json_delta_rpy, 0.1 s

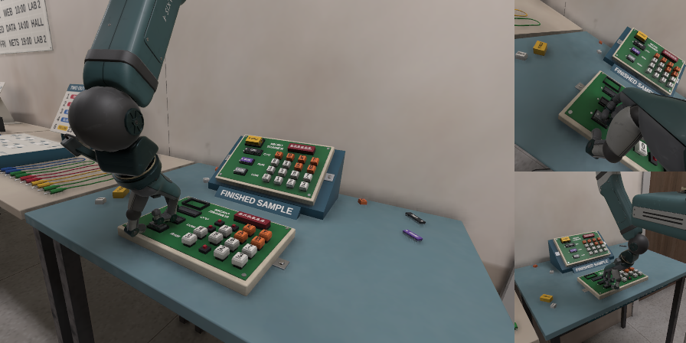R 315 125 23, -12 19 -97, 99 5 -12, 10, tips 18 28 106, 19 62 102, 6 44 74. Base. Camera 63 -249 272, 82 50 -29, 53 -85 5

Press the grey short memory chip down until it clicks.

{"arm": {"position": {"x": -0.2, "y": 0.2, "z": 1.7}, "grip": 0.18, "thumb": {"thumb_x": 0.0, "thumb_y": -1.9, "thumb_z": 0.0}, "index": {"index_x": -1.0, "index_y": 4.0, "index_z": 1.1}}}
